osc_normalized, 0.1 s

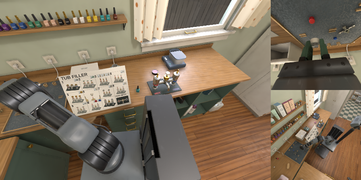R 549 -388 106, 8 -42 -91, 98 19 0, 24. Base. Head -95 52. Camera -66 91 740, -5 -61 -79, -100 9 0

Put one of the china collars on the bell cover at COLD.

[-0.116, 0.047, 0.114, -0.002, -0.001, -0.099, 0.99, 0.000, 0.000, 0.000, 0.000, 0.000]
